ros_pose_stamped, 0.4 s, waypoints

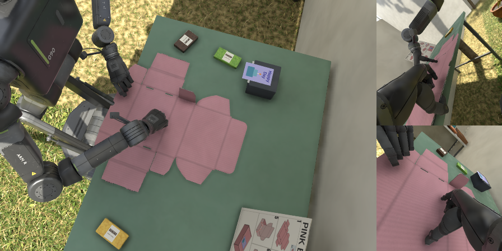R 337 -34 12, 1 1 -100, 29 96 1, 74, tips 16 -15 122, 15 105 124, 6 44 75, -10 40 66, -21 39 60. L 178 73 10, 42 -18 -89, -46 80 -38, 30, tips 17 -16 107, 16 -77 108, 6 -44 74, -10 -40 66, -21 -39 60. Base. Camera 544 -383 1153, -7 32 -94, 96 29 3
right_pose: {position: {x: 0.3372, y: -0.0344, z: 0.0121}, orientation: {x: 0.147, y: 0.989, z: 0.003, w: 0.004}}
right_gripper: {position: 0.0744}
right_thumb: {thumb_x: 0.0161, thumb_y: -0.0153, thumb_z: 0.1220}
right_index: {index_x: 0.0146, index_y: 0.1046, index_z: 0.1240}
right_middle: {middle_x: 0.0062, middle_y: 0.0436, middle_z: 0.0745}
right_ring: {ring_x: -0.0095, ring_y: 0.0399, ring_z: 0.0663}
right_little: {little_x: -0.0212, little_y: 0.0387, little_z: 0.0598}
left_pose: {position: {x: 0.1782, y: 0.0734, z: 0.0099}, orientation: {x: -0.277, y: 0.932, z: -0.152, w: 0.180}}
left_gripper: {position: 0.0299}
left_thumb: {thumb_x: 0.0174, thumb_y: -0.0156, thumb_z: 0.1074}
left_index: {index_x: 0.0161, index_y: -0.0774, index_z: 0.1078}
left_middle: {middle_x: 0.0061, middle_y: -0.0438, middle_z: 0.0744}
left_ring: {ring_x: -0.0096, ring_y: -0.0403, ring_z: 0.0662}
left_little: {little_x: -0.0213, little_y: -0.0389, little_z: 0.0597}
base: {forward: 0.0000, left: 0.0000, turn_left: 0.000}

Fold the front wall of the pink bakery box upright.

right_pose: {position: {x: 0.3357, y: -0.0360, z: 0.0037}, orientation: {x: 0.146, y: 0.989, z: -0.001, w: 0.002}}
right_gripper: {position: 0.0596}
right_thumb: {thumb_x: 0.0130, thumb_y: -0.0074, thumb_z: 0.1239}
right_index: {index_x: 0.0148, index_y: 0.1065, index_z: 0.1238}
right_middle: {middle_x: 0.0059, middle_y: 0.0436, middle_z: 0.0745}
right_ring: {ring_x: -0.0096, ring_y: 0.0400, ring_z: 0.0663}
right_little: {little_x: -0.0208, little_y: 0.0387, little_z: 0.0599}
left_pose: {position: {x: 0.1991, y: 0.0723, z: 0.0449}, orientation: {x: -0.352, y: 0.912, z: -0.134, w: 0.160}}
left_gripper: {position: 0.0283}
left_thumb: {thumb_x: 0.0147, thumb_y: -0.0173, thumb_z: 0.1065}
left_index: {index_x: 0.0160, index_y: -0.0780, index_z: 0.1077}
left_middle: {middle_x: 0.0061, middle_y: -0.0438, middle_z: 0.0748}
left_ring: {ring_x: -0.0097, ring_y: -0.0405, ring_z: 0.0667}
left_little: {little_x: -0.0209, little_y: -0.0389, little_z: 0.0600}
base: {forward: 0.0001, left: 0.0000, turn_left: 0.000}
